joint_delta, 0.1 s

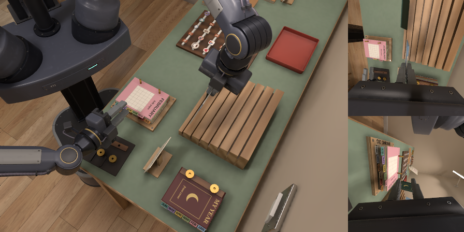R joints 37 88 51 96 -9 47 -31, 371 68 916, -38 90 -20, -26 10 96, 25. L joints 5 41 -1 69 -15 81 -65, 529 274 1038, -21 -9 -97, 89 40 -23, 2. Torso joints 584. Base. Camera 827 -42 1654, -41 26 -87, 56 83 -1

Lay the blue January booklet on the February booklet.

R520505541499490530441500 L495506514529539562520498 B500500500
